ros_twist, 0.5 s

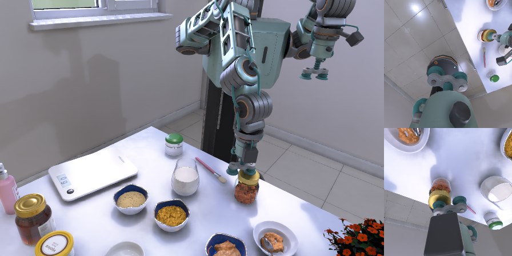R 649 -150 93, 0 1 -100, 0 -100 -1, 40. L 530 53 316, 0 0 -100, 0 -100 0, 40. Camera 1203 -371 534, -87 13 -48, 11 99 6

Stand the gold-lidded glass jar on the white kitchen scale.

right_twist: {linear: {x: 0.001, y: 0.000, z: -0.022}, angular: {x: 0.00, y: 0.00, z: 0.00}}
right_gripper: {position: 0.000}
left_twist: {linear: {x: 0.000, y: 0.000, z: 0.000}, angular: {x: 0.00, y: 0.00, z: 0.00}}
left_gripper: {position: 0.040}
